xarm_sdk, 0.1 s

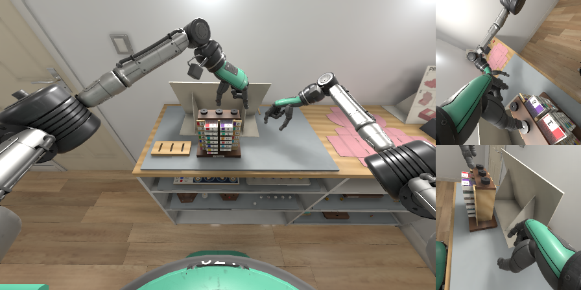R 590 -240 142, -26 23 -94, 65 76 1, 35, tips 15 12 124, 15 81 125, 7 44 74, -10 40 66, -21 39 60. L 538 -52 272, 22 -2 -97, 15 99 1, 56, tips 15 2 124, 15 -93 127, 6 -44 74, -10 -40 66, -21 -39 59. Base. Head 0 45. Camera 100 0 543, 68 0 -74, 0 -100 0
right.set_servo_cartesian([589.5, -240.5, 142.5, 179.3, -20.3, 139.9])
right.set_gripper_position(311)
right.move_thumb(15.4, 12.3, 124.2)
right.move_index(15.0, 81.2, 125.2)
right.move_middle(6.6, 43.7, 74.3)
right.move_ring(-9.9, 40.3, 65.8)
right.move_little(-21.1, 39.3, 59.5)
left.set_servo_cartesian([538.0, -52.4, 271.7, 179.4, 12.9, 171.1])
left.set_gripper_position(493)
left.move_thumb(15.2, 2.2, 124.3)
left.move_index(15.4, -93.4, 127.2)
left.move_middle(5.9, -43.7, 74.3)
left.move_ring(-9.7, -40.1, 66.1)
left.move_little(-21.1, -39.0, 59.4)
base.move(0.0, 0.0, 0.0)
head.move(0.0, 45.0)

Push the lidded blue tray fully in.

right.set_servo_cartesian([589.5, -240.4, 142.9, 179.3, -20.3, 139.9])
right.set_gripper_position(313)
right.move_thumb(15.3, 12.4, 124.2)
right.move_index(15.0, 81.5, 125.3)
right.move_middle(6.6, 43.7, 73.6)
right.move_ring(-10.0, 40.3, 65.5)
right.move_little(-21.1, 39.0, 59.6)
left.set_servo_cartesian([501.2, -65.3, 260.6, 179.6, 20.0, 172.2])
left.set_gripper_position(436)
left.move_thumb(15.2, -3.8, 124.3)
left.move_index(15.4, -90.4, 125.1)
left.move_middle(5.9, -43.7, 74.2)
left.move_ring(-9.8, -40.2, 66.1)
left.move_little(-20.9, -38.9, 59.4)
